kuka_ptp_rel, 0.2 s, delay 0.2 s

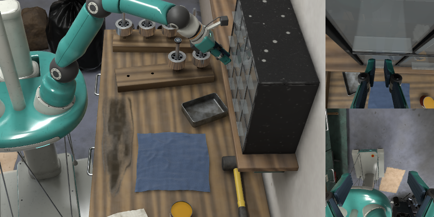R joints -13 28 69 -20 88 14, 524 -197 361, 0 0 -100, 0 -100 0, 96. L joints 48 4 70 -39 53 37, 310 735 465, 14 69 -71, 98 -19 0, 16. Torso joints 594. Camera 1464 235 1540, -66 16 -73, 22 97 2

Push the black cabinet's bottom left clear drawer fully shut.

R: PTP_REL {A1 -0.05, A2 0.04, A3 -0.05, A4 -0.01, A5 0.03, A6 0.05}
L: PTP_REL {A1 -3.70, A2 -5.13, A3 7.34, A4 -4.01, A5 0.85, A6 5.17}
L: GRIP(57.9)
